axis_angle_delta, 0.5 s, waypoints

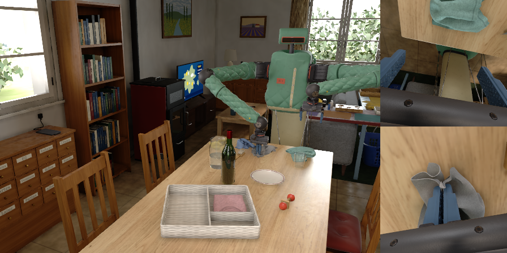R 656 -59 16, 0 0 -100, 1 -100 0, 3. L 531 231 252, -31 0 -95, 1 -100 0, 110. Base. Camera 2613 393 811, -86 -42 -30, -44 90 0

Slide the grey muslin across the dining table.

right position: 5.1 -0.2 2.1; rotation: -0.96 0.15 -0.23 0.2; gripper: 0.5
left position: 0.0 0.0 0.0
base: 0.0 0.0 0.0
